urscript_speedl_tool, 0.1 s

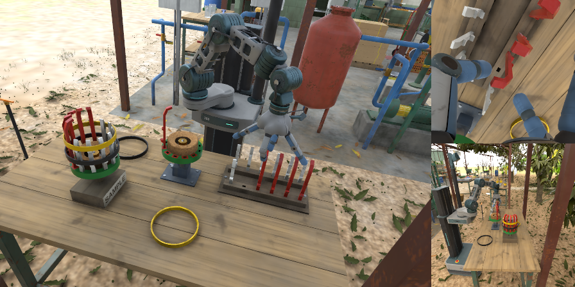R 233 519 742, 0 100 0, -49 0 -87, 47, tips 0 -33 157, 124 0 138, 0 33 157, -124 0 138. Base. Camera 714, 6 56 83, 99 -10 0

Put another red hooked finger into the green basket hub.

speedl(in_tool([0.007, 0.027, 0.099, 0.00, 0.00, 0.00]), a=5)
rq_move(192)
set_thumb([0.000, 0.015, 0.000])
set_index([0.000, 0.000, 0.000])
set_middle([0.000, -0.019, 0.000])
set_ring([0.000, 0.000, 0.000])
set_base([0.000, 0.000, 0.00])
